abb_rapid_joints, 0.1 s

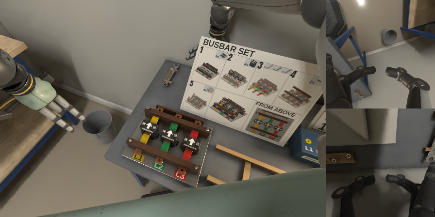R joints 107 25 -129 61 -68 22 67, 685 -321 93, 7 -9 -99, 52 85 -4, 21, tips 0 -20 129, 23 103 129, 0 18 131, -23 103 129. L joints 122 59 -111 133 -80 -3 22, 477 279 174, 33 4 -94, 72 63 28, 19, tips 0 20 129, 23 -103 129, 0 -18 130, -23 -103 129. Torso joints 729. Base. Head -9 56. Camera 126 -11 593, 55 -9 -83, -16 -99 0
T_ROB_R: MoveAbsJ [107.0,25.2,-129.3,61.0,-68.4,22.0,67.5], vmax, fine, tool0;
T_ROB_R: g_MoveTo 20.6;
T_ROB_R: Set_thumb [0.0,-20.1,129.4];
T_ROB_R: Set_index [23.0,102.6,129.2];
T_ROB_R: Set_middle [0.0,18.1,130.9];
T_ROB_R: Set_ring [-23.0,102.6,129.3];
T_ROB_L: MoveAbsJ [121.6,59.3,-111.3,132.9,-80.1,-3.5,21.5], vmax, fine, tool0;
T_ROB_L: g_MoveTo 19.5;
T_ROB_L: Set_thumb [0.0,19.6,128.6];
T_ROB_L: Set_index [23.0,-102.6,129.0];
T_ROB_L: Set_middle [0.0,-17.5,130.4];
T_ROB_L: Set_ring [-23.0,-102.6,128.9];
Set_torso [729.1];
Set_base [0.0,0.0,0.0];
Set_head [-8.9,55.9];

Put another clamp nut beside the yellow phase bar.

T_ROB_R: MoveAbsJ [109.0,32.0,-128.7,66.6,-67.8,20.8,65.1], vmax, fine, tool0;
T_ROB_R: g_MoveTo 20.8;
T_ROB_R: Set_thumb [0.0,-20.0,129.5];
T_ROB_R: Set_index [23.0,102.3,130.0];
T_ROB_R: Set_middle [0.0,18.2,130.9];
T_ROB_R: Set_ring [-23.0,102.7,129.2];
T_ROB_L: MoveAbsJ [121.5,59.2,-111.3,132.8,-80.1,-3.5,21.5], vmax, fine, tool0;
T_ROB_L: g_MoveTo 19.6;
T_ROB_L: Set_thumb [0.0,19.4,128.6];
T_ROB_L: Set_index [23.0,-102.4,129.3];
T_ROB_L: Set_middle [0.0,-17.2,130.4];
T_ROB_L: Set_ring [-23.0,-102.4,129.3];
Set_base [0.0,0.2,0.0];
Set_head [-8.8,55.9];
